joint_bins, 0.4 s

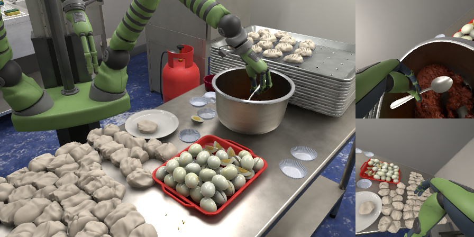R joints -58 22 -9 88 -41 64 59, 513 88 1139, 0 0 -100, 100 0 0, 118, tips 15 -28 141, 23 110 144, 6 110 144. L joints 17 16 -11 87 -40 35 19, 603 644 972, -11 17 -98, -87 -50 1, 5, tips 15 -30 146, 23 -49 144, 6 -51 144. Torso joints 335. Camera 1506 27 1526, -80 28 -53, 34 94 -2

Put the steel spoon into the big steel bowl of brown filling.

128 128 128 128 128 128 128 255 128 128 128 128 128 128 128 128 128 130 133 122 137 122 112 135 0 128 128 128 128 128 128 128 128 128 128
